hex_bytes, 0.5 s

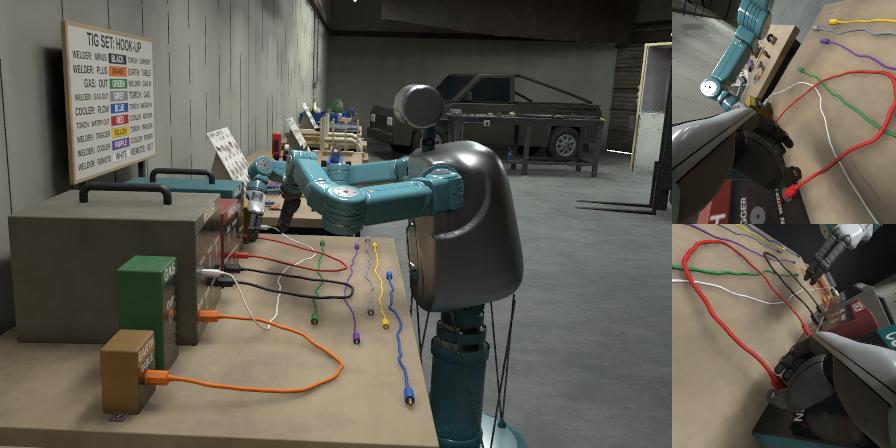R -249 469 1994, -20 98 -2, 10 0 -99, 24, tips 16 27 125, 23 66 126, 6 67 126. L -137 392 1783, -31 95 -3, 8 0 -100, 29, tips 14 -25 124, 24 -69 126, 7 -69 125. Base. Camera 1324, 1 21 98, 100 -3 0

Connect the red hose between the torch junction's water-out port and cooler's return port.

800800800800800800FFF7F68517F78027BA7F78007697F5800800800800800800B1B800800800800800800800800800800800800
